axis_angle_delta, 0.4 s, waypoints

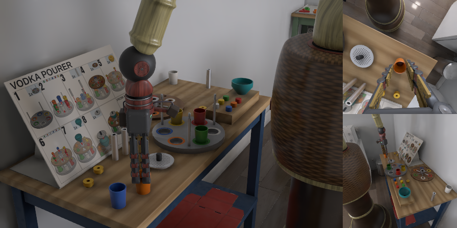R 454 353 883, 0 -1 -100, -34 94 0, 40. Camera 37 1176 1448, 35 -84 -41, -93 -38 -1

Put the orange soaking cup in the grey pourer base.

position: 0.1 -4.2 4.6; rotation: -0.10 0.00 -1.00 0.5; gripper: 3.7
